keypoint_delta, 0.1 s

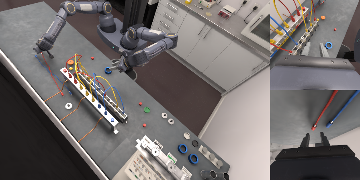R -623 912 870, -59 71 39, -55 0 -83, 37. L -18 712 612, -68 70 20, 29 0 96, 32. Base. Camera 956, 16 84 53, 98 -18 0

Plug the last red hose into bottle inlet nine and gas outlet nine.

R500514501 B500500500
